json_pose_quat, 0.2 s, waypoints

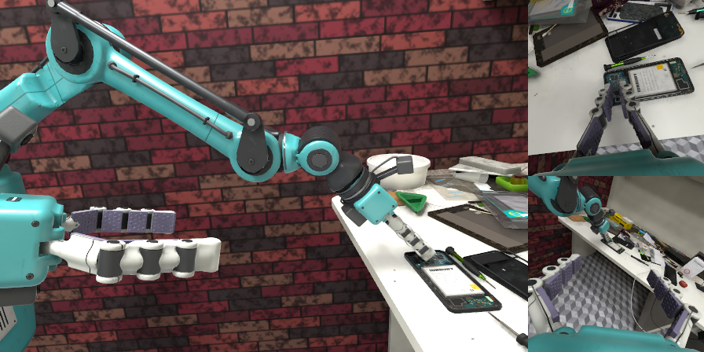R 550 -188 198, 84 45 -29, 50 -85 14, 116. L 886 51 30, 68 1 -73, 2 -100 0, 13. Camera 624 -467 332, -1 96 -28, 100 -1 -7
{"right": {"position": [0.550, -0.188, 0.198], "rotation": [0.102, -0.764, -0.250, -0.586], "gripper": 0.116}, "left": {"position": [0.886, 0.051, 0.030], "rotation": [0.003, -0.930, -0.007, -0.367], "gripper": 0.013}}

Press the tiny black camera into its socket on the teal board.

{"left": {"position": [0.886, 0.051, 0.032], "rotation": [0.002, -0.930, -0.006, -0.367]}}
